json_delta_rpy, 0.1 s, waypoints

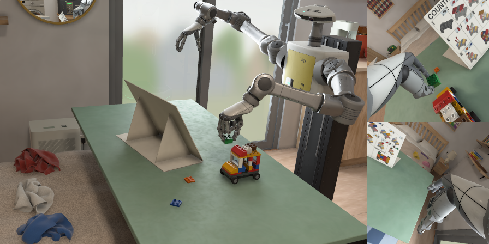R 510 -440 328, 0 0 -100, 100 0 0, 104, tips 9 -10 133, 25 112 135, 6 113 135, -11 113 131. L 719 428 170, 0 0 -100, -100 10 0, 14, tips 15 -29 134, 16 -71 135, 7 -48 68, -11 -47 60. Base. Camera 1457 1680 749, -38 -86 -34, -92 38 6

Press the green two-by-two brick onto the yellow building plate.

{"right": {"position": {"x": 0.5, "y": 0.6, "z": -0.4}, "rotation": {"roll": -0.2, "pitch": 0.0, "yaw": 0.1}, "thumb": {"thumb_x": 0.0, "thumb_y": 0.1, "thumb_z": 0.0}, "index": {"index_x": 0.0, "index_y": -0.1, "index_z": 0.0}, "middle": {"middle_x": 0.1, "middle_y": 0.0, "middle_z": 0.0}, "ring": {"ring_x": 0.0, "ring_y": -0.1, "ring_z": 0.0}}, "left": {"position": {"x": -22.3, "y": 4.8, "z": -1.4}, "rotation": {"roll": 0.4, "pitch": -0.1, "yaw": -0.3}, "grip": 0.00, "thumb": {"thumb_x": -1.0, "thumb_y": -21.0, "thumb_z": -6.0}, "index": {"index_x": 3.3, "index_y": 19.0, "index_z": -6.7}, "middle": {"middle_x": 0.0, "middle_y": 0.0, "middle_z": 0.9}, "ring": {"ring_x": 0.0, "ring_y": -0.1, "ring_z": 0.0}}}
